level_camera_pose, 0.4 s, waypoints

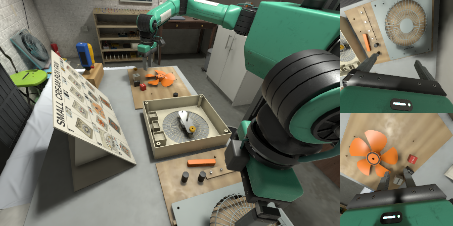R -90 384 803, 1 100 -1, -42 -1 -91, 40. L 147 286 123, 1 100 -1, -14 -1 -99, 110. Base. Camera 1302, 5 66 75, 100 -8 0
R477596451501600499458499409040 L537571281501600499486499401110 B500500500

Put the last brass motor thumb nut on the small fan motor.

R458599484500600500460500408040 L537572281501600499486499401110
